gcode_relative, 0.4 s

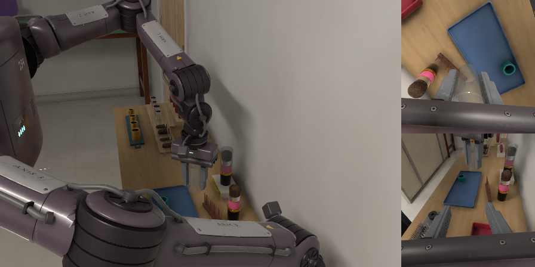R 536 -88 155, -33 87 -37, 93 36 0, 56. L 477 129 135, 0 0 -100, -87 49 0, 38. Base. Camera 385 -673 718, 12 87 -47, 99 -13 0

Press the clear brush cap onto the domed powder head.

T2 G91 G1 X76.2 Y-2.6 Z29.1 A0.2 B0.0 C3.0 S35.5
